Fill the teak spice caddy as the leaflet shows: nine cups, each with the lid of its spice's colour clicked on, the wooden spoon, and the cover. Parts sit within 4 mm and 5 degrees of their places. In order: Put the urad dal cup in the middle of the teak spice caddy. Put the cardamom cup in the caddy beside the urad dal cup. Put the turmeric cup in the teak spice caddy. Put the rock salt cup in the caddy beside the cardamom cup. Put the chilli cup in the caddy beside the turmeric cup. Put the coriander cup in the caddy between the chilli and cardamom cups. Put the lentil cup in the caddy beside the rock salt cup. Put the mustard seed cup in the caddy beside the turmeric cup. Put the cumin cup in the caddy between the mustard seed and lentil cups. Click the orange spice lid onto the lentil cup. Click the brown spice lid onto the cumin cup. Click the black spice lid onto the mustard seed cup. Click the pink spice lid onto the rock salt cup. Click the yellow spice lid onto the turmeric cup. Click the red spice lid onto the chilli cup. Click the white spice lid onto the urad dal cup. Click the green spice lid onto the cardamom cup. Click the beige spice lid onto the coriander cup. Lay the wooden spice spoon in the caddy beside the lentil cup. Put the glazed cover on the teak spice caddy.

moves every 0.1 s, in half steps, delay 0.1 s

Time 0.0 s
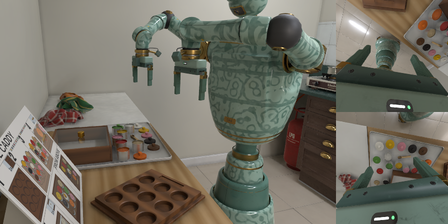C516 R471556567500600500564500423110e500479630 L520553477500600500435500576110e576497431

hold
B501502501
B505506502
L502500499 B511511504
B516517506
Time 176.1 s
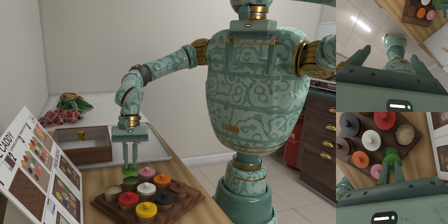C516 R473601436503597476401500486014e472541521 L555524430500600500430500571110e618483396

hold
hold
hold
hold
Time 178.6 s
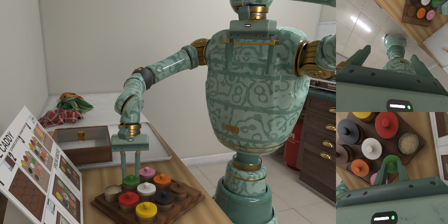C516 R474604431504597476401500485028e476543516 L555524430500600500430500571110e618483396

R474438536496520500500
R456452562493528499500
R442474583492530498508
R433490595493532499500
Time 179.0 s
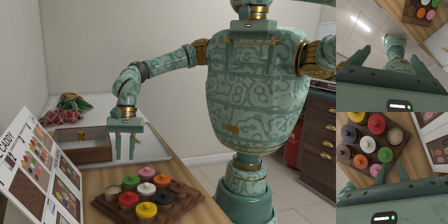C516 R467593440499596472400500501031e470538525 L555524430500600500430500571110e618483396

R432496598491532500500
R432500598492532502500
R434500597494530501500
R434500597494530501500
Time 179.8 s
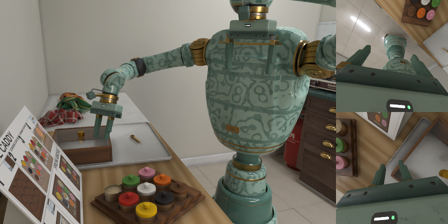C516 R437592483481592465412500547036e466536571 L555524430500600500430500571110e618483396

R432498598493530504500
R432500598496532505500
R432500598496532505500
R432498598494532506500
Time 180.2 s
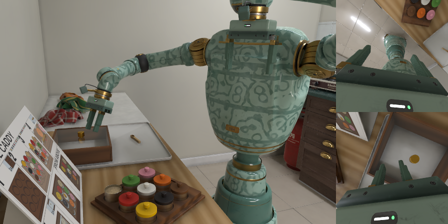C516 R424592500472590466423500564036e469533582 L555524430500600500430500571110e618483396

R431498600494532506500
R433498599495530507500
R433500599497530506500
R433500599497532506500
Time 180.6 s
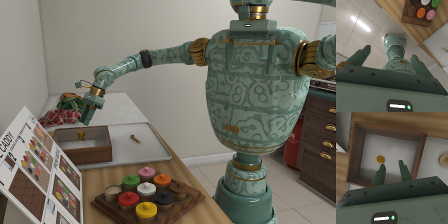C516 R410592521461587470439500579036e473529593 L555524430500600500430500571110e618483396

R431500600497532506500
R433504599498532508500
R435512598498532508500
R437530595498532508500
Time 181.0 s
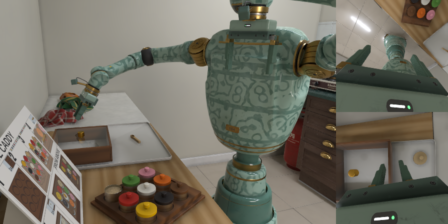C516 R394593544450584479462500592036e476526597 L555524430500600500430500571110e618483396

R442548587498530508500
R455558569499528507500
R467560552499524507500
R478550535500516504500
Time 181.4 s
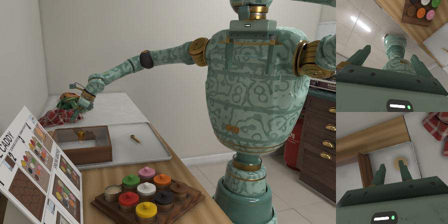C516 R383604559442581488481501598036e475532594 L555524430500600500430500571110e618483396

R487536523500510504500
R494518510
hold
hold
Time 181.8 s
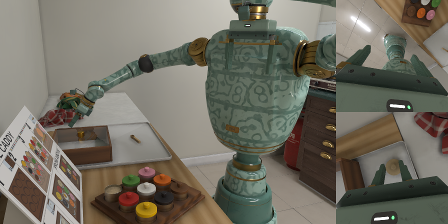C516 R381609563440580491485500599036e475535592 L555524430500600500430500571110e618483396

R502500499
R502502499
R500514500
R498526501
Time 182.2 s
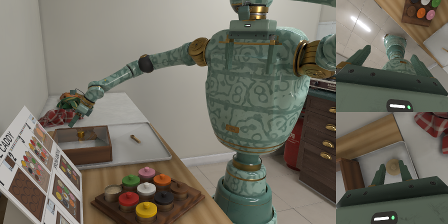C516 R381609562440580491485500599036e475535592 L555524430500600500430500571110e618483396

R500530500
R501526502
R501516502
R500506500
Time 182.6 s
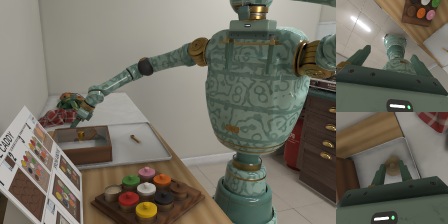C516 R381615563440580491485500599036e474539590 L555524430500600500430500571110e618483396

R500502500
hold
hold
R502500499500502500464
hold
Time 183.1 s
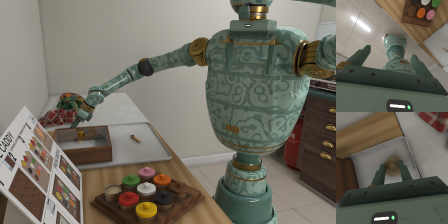C516 R381615563440580491485500599036e474539589 L555524430500600500430500571110e618483396

hold
hold
R501498502
R501480502
R500458500502498499500
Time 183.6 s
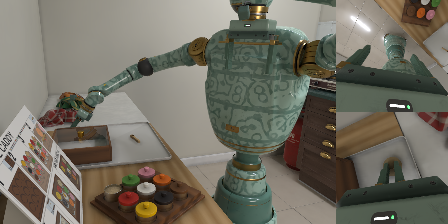C516 R381615562440580491486500599014e474539590 L555524430500600500430500571110e618483396

R499432498500492500500
R505416493500484500500
R512406476500480500500
R523408454499478498500
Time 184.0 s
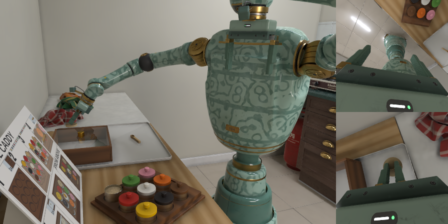C516 R381603562441580489481500598014e475532595 L555524430500600500430500571110e618483396

R537430430499476498500
R549458410500476500500
R555482398498476501500
R555492396497478499500
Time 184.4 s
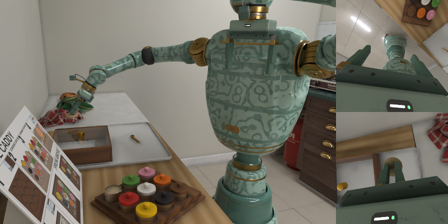C516 R388589549443580480465499594014e477525599 L555524430500600500430500571110e618483396

R558498396499478498500
R558498396500476500500e486510478
R558500396500476500500
R556498397498476501500
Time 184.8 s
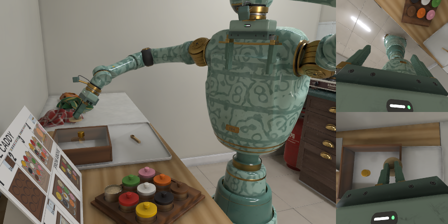C516 R400588527448580471450500587014e475527596 L555524430500600500430500571110e618483396

R556500397499476498500
R556498397499476498500
R558498396500478500500
R559498398498478501500
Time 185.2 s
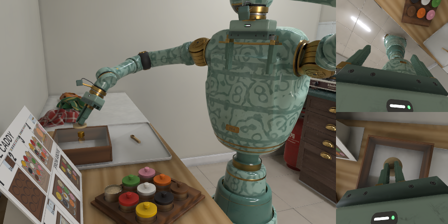C516 R412588506454580462436500577014e472531589 L555524430500600500430500571110e618483396

R559498398498476501500
R557498399500476500500
R557498399500478500500
R559500398500478500500
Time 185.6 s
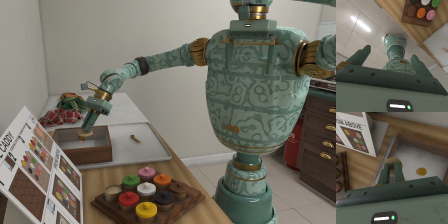C516 R424588485461580455424500565014e468537578 L555524430500600500430500571110e618483396

R559498398498476501500
R558498401500476500500
R558498401500476500500
R558498401500478500500e497508418
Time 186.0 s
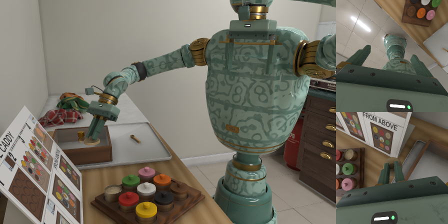C516 R436588463469580449414500552014e466542562 L555524430500600500430500571110e618483396

R560500400498478501500e501506418
R560502400498478501500
R557514404499478498500
R556526409500478500500
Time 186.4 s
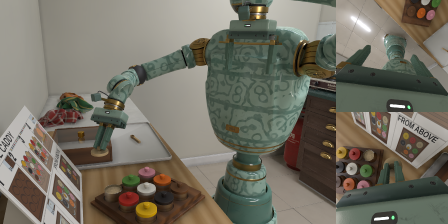C516 R449589440478580444407500536014e468545540 L555524430500600500430500571110e618483396

R546540425498480501500
R535546443498482501500
R523542463500488500500
R516532478500494500500
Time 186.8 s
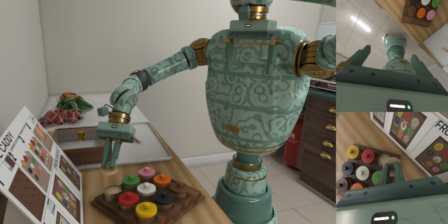C516 R458597425487580441402500522014e473549528 L555524430500600500430500571110e618483396

R507518492
R502506499
hold
hold
